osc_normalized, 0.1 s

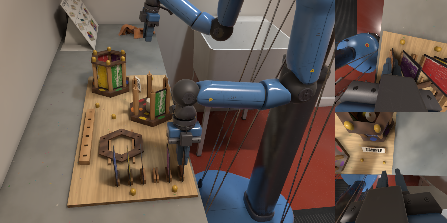R 424 -407 222, 14 -8 -99, 25 -96 11, 23. L 364 244 85, 0 14 -99, 100 1 0, 6. Base. Camera 521 884 726, -13 -81 -58, -99 13 4

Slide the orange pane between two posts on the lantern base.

[0.000, 0.000, 0.000, 0.000, 0.000, 0.000, 0.52, 0.000, 0.001, 0.065, 0.000, 0.000, 0.000, 1.00, 0.000, 0.000, 0.000]
